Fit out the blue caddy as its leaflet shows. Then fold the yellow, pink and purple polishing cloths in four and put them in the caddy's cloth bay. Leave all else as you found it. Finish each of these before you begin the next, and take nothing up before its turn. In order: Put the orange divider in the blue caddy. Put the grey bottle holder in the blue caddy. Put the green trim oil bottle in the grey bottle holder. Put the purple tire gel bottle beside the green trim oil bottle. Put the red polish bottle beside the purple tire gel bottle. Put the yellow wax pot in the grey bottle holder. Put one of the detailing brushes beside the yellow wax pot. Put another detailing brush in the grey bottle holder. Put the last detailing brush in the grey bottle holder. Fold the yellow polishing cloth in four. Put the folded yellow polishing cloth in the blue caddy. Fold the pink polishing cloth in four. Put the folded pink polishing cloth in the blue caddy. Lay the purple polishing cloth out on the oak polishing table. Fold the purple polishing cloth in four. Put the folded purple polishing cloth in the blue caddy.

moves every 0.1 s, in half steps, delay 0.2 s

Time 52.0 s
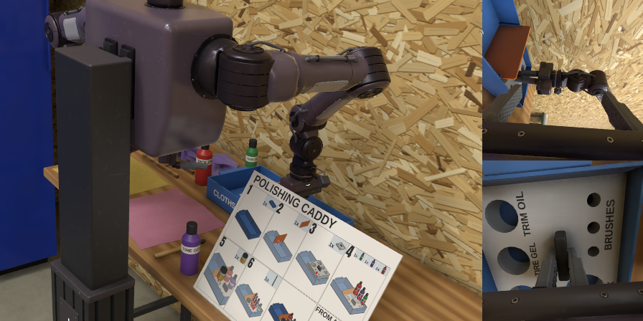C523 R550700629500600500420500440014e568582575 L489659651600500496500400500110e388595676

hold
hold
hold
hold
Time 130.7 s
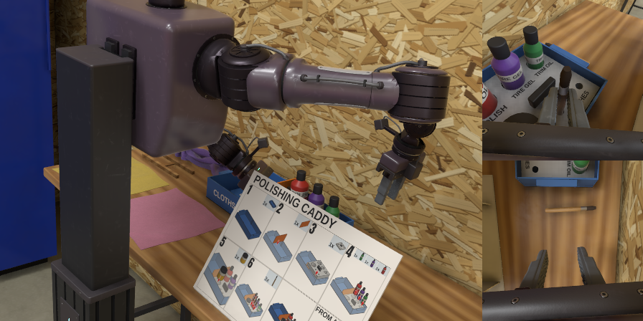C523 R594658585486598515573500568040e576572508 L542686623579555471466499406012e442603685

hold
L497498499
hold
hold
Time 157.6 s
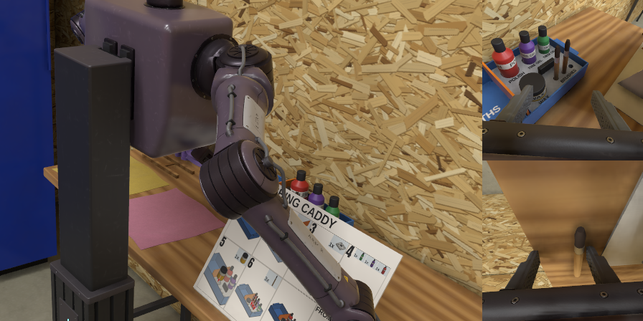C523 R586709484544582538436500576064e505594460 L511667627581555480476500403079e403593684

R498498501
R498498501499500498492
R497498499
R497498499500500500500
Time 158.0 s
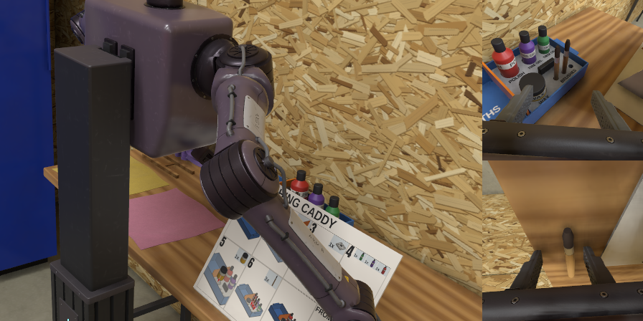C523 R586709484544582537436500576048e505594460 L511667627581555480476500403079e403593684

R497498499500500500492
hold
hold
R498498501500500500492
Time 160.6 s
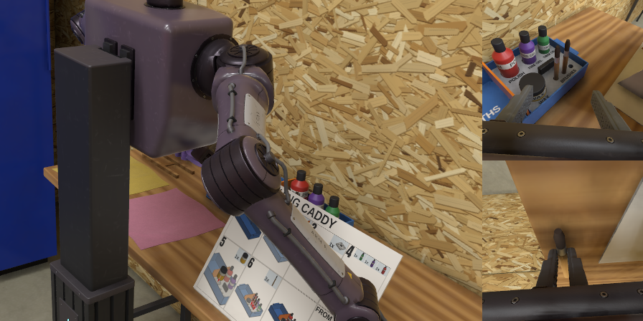C523 R587706481544582537436500577013e505591459 L511667627581555480476500403079e403593684

R525454480500504507500e512478497
R533446480500506510500
R541440482501508512500
R544438490500510514500
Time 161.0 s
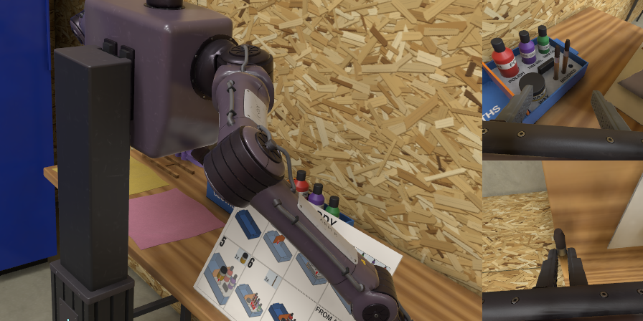C523 R593697477541584536438497578013e508586458 L511667627581555480476500403079e403593684

R546438500500512517500
R548442513501512519500
R545448527500514522500e554488509
R545456545500514522500e561494512
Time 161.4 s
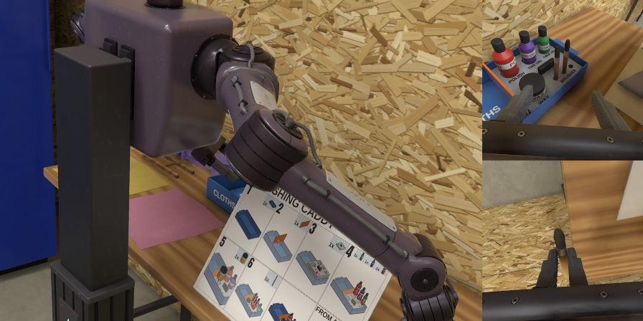C523 R603683475534588533445490583013e517580459 L511667627581555480476500403079e403593684

R544462557500516522500e566500516
R540464567500516524500e575500522
R538466571501516526500e580498533
R532470572501518526500e581498537
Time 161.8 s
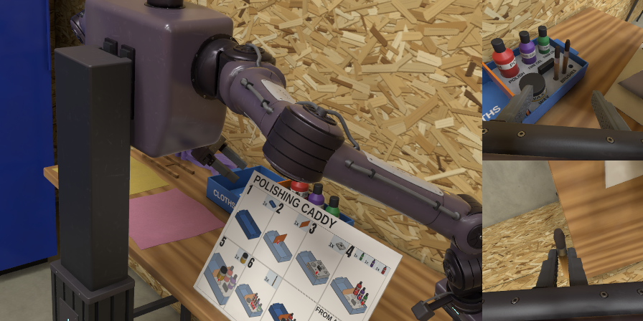C523 R612675484523592530456482588013e527579461 L511667627581555480476500403079e403593684

R529472575501518526500e580502543 Le503500501
R516476574499518527500
R502480574499518527500
R490482577501518526500
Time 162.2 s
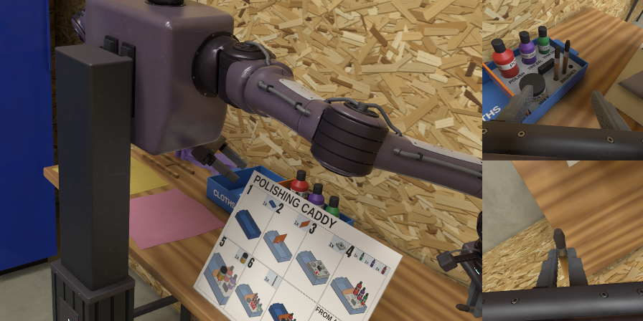C523 R621668502506596529475474593013e549579471 L511668627581555480476500403079e403593684

R475490577500518529500
R465494577501518530500
R460496576500520529500
R458498577500520529500
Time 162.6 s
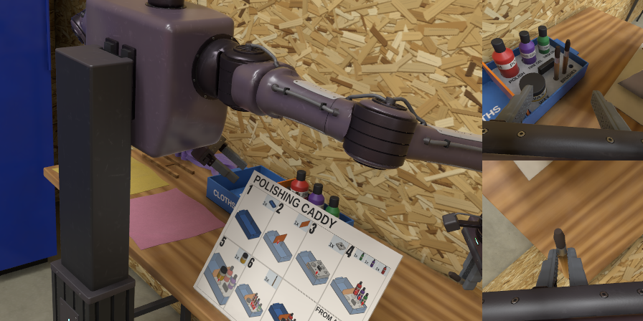C523 R618665519489595529495470595013e559579480 L511667627581555480476500403079e403593684

R456496578501520530500
R456496578501520530500
R457496580500518529500
R459494579502518528500
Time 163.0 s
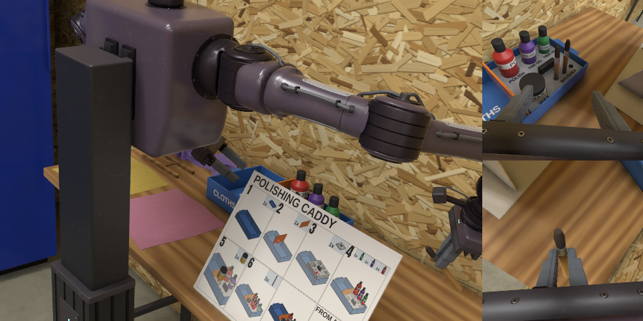C523 R610665537472590532517472594013e565579487 L511667627581555480476500403079e403593684

R459494579503520529500
R458494577501520530500
R458494577500520529500e522504533
R452494576501518526500
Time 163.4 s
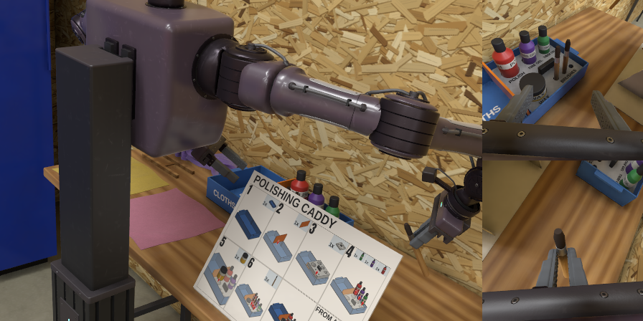C523 R601664554457582538537477590013e570581494 L511667627581555480476500403079e403593684

R448494574501516523500
R442496571500516522500
R437496567501514519500
R432496563501512516500
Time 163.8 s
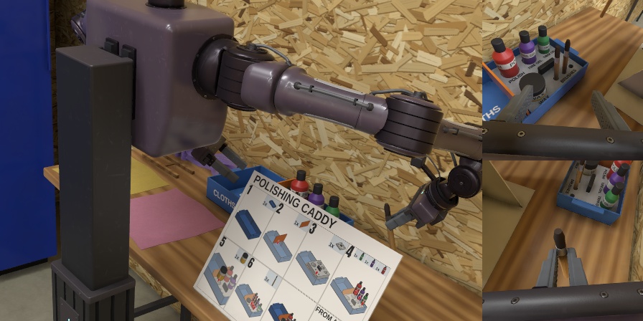C523 R592664569448573544551485585013e572582497 L511667627581555480476500403079e403593684

R429496563501510516500
R426496562501510516500
R428496561500510514500
R433496558501510512500
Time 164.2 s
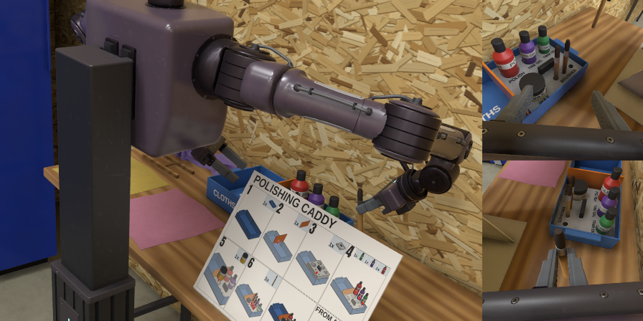C523 R576663586442565550561493579013e571585497 L511667627581555480476500403079e403593684

R439496553501510512500e504510509
R447498546501506509500e505508514
R455500540502504506500e507510517
R465504534
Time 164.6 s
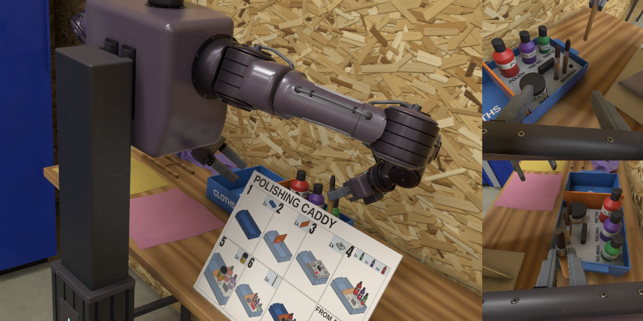C523 R562663599440559554566500575013e572588499 L511667627581555480476500403079e403593684

R470506527499502503500
R476506521
R478508517
R485514513
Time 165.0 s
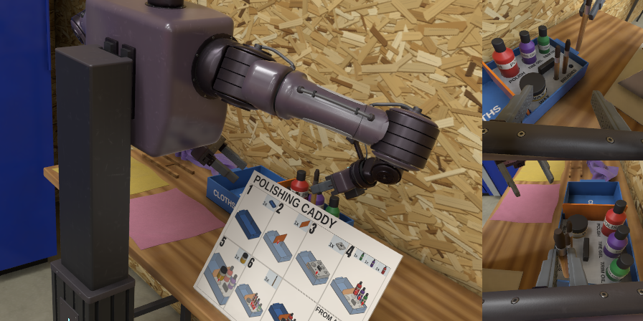C523 R555664606439557555568502574013e573590502 L511667627581555480476500403079e403593684

R490520510
R492524506
R495526503
R497526499
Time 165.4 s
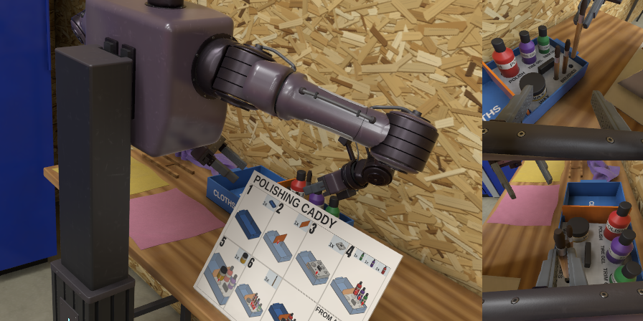C523 R552667609439557555568501574013e574592504 L511667627581555480476500403079e403593684

R498522497
R499516498
R497510499
R497506499
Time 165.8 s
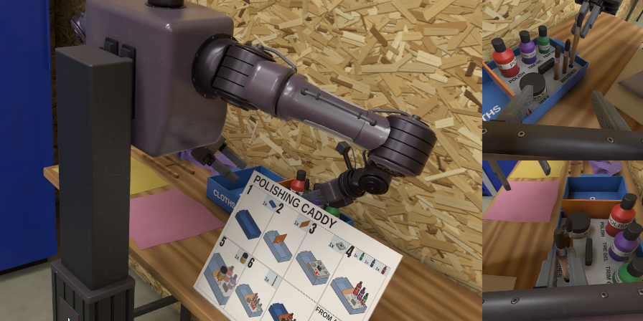C523 R552673609439557555568502574013e574595506 L511667627581555480476500403079e403593684

hold
hold
hold
R499498498
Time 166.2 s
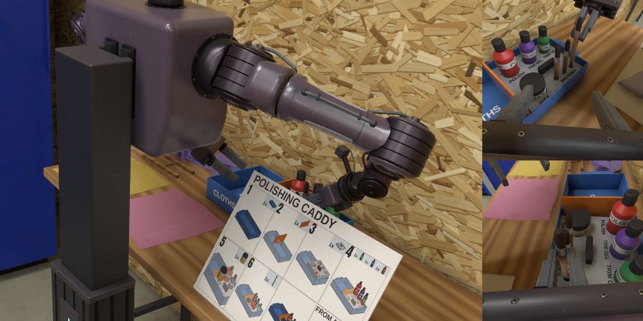C523 R551675609439557555568501574013e574595507 L511667627581555480476500403079e403593684

R501498497
hold
R501500497
R501504497
R501506497
R499508498
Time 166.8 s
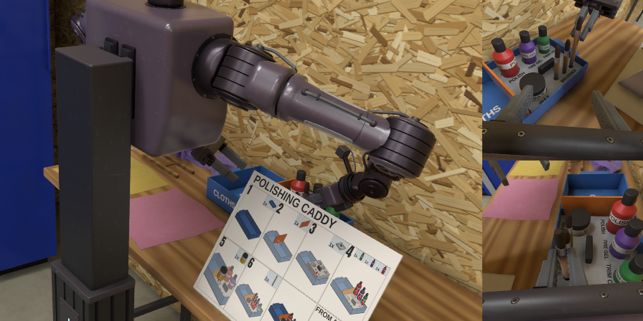C523 R552675609439557555568501574013e574595507 L511667627581555480476500403079e403593684

R497508499
R497508499
R499510498
R498510497
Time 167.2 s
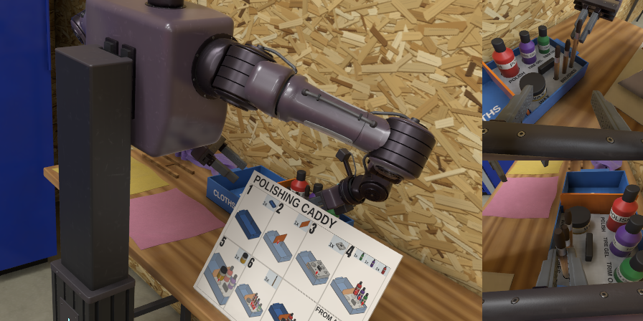C523 R552677609439557555568501574013e574596507 L511667627581555480476500403079e403593684

R498508497
R497508499
R497510499
R497510499
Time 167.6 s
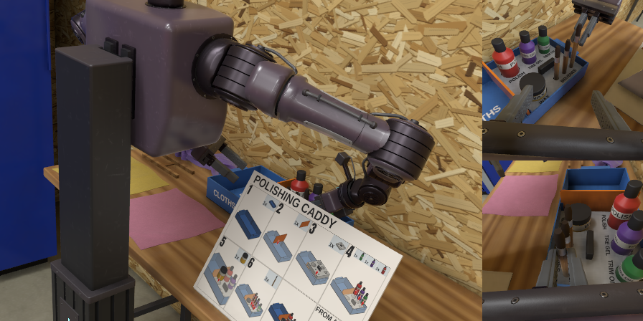C523 R552679609439557555568501574013e574597508 L511667627581555480476500403079e403593684

R499508498
R499508498
R499510498
R497510499
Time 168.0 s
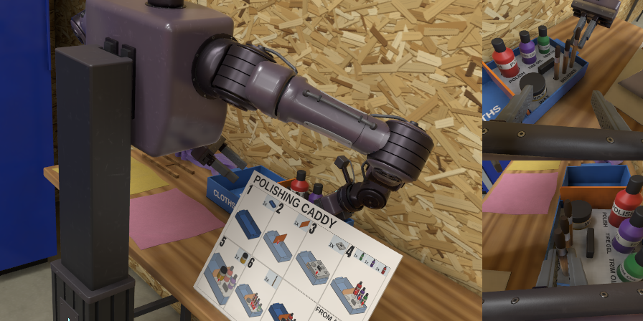C523 R552682609439557555568501574013e574598509 L511667627581555480476500403079e403593684

R497508499
R499508498
R499508498
R497508499
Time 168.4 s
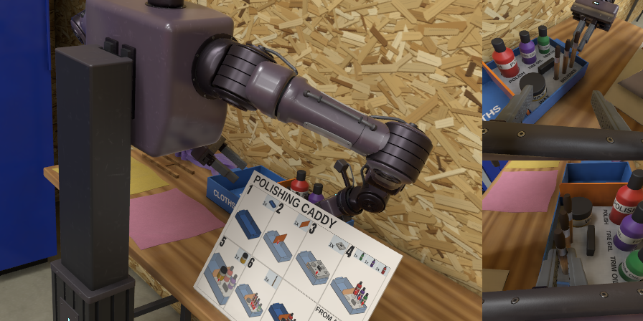C523 R552684609439557555568501574013e574599510 L511667627581555480476500403079e403593684

R497506499
hold
R499498498500500500500
hold
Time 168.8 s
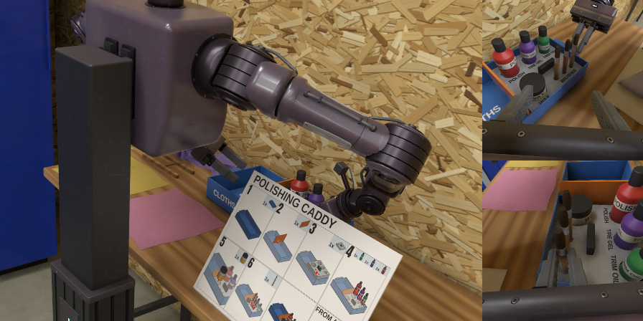C523 R552685609439557555568501574013e574600510 L511667627581555480476500403079e403593684

hold
hold
hold
hold
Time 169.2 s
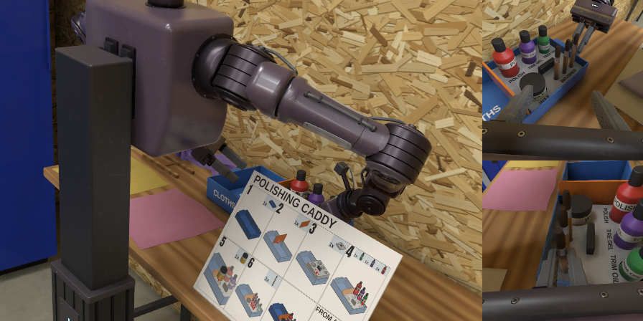C523 R552685609439557555568501574013e574600510 L511667627581555480476500403079e403593684

R497500499499500498527
R498500497
hold
hold
hold
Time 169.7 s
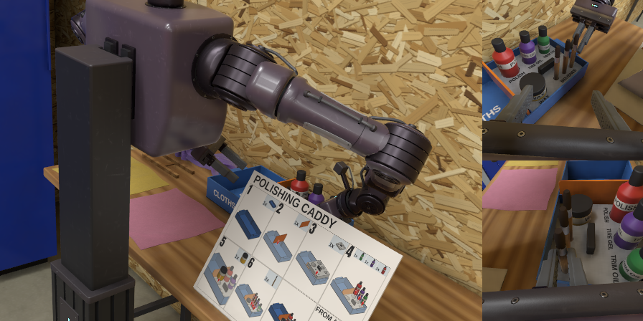C523 R552685609439557555568501574013e574599510 L511667627581555480476500403079e403593684

hold
hold
hold
hold
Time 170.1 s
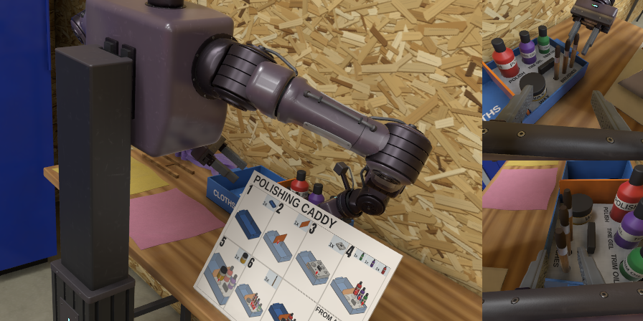C523 R552685609439558555568501574040e574599510 L511667627581555480476500403079e403593684

R501496497 L496500505499496503500
R504494495 L493500512499490506500
R507490493 L492500517497486507500
R508488490 L490502524495480511496
R511486488 L488504532495474513500
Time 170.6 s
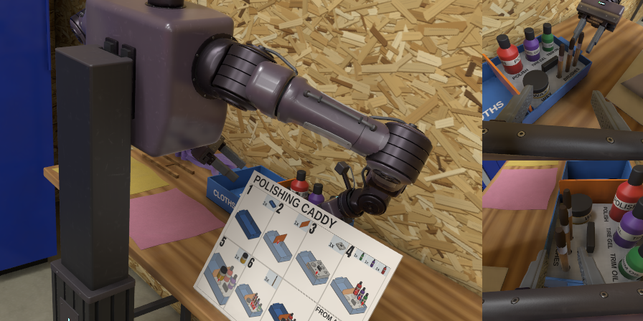C523 R553684608439558555568501574040e574599509 L510667630580557485483498402079e402593684

R514484485 L488504535494472516494
R515482483 L487502538492470517500
R515482483 L485504539493470519494
R512482485499500498500 L484504537493470519500
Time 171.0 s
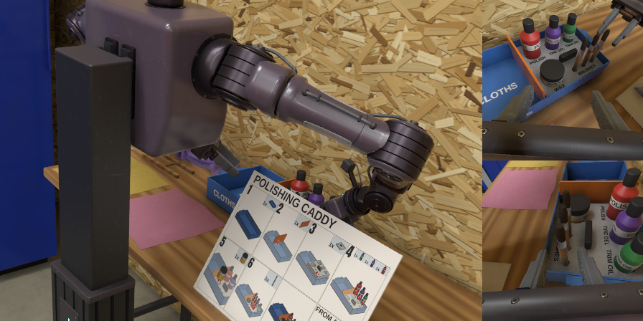C523 R556681605439558555568501574040e574596507 L508668638575566498505492400073e400591684

R507480488497502495500 L483504536492468517500
R503476491493502493500 L484504537494468516500
R500472490490502492500 L481504537495470518496
R496470491488502489500 L481504537493470519500
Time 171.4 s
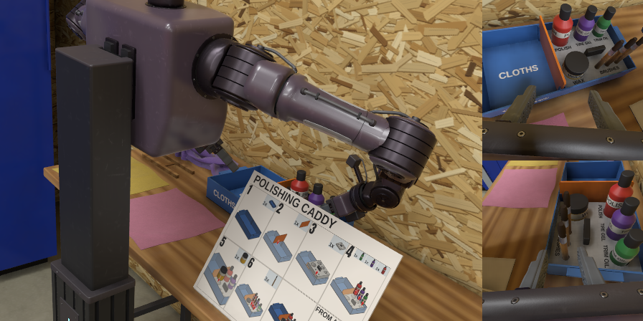C523 R559677602442561554568501573040e573593503 L505669646564576511529489405071e401589684

R490470492487502487500 L483504538492470517500
R489468495487504487500 L481504537492468517500e548490518
R489466495485504486500 L480504535493468519496
R490466492485502486500 L481504537493468519500
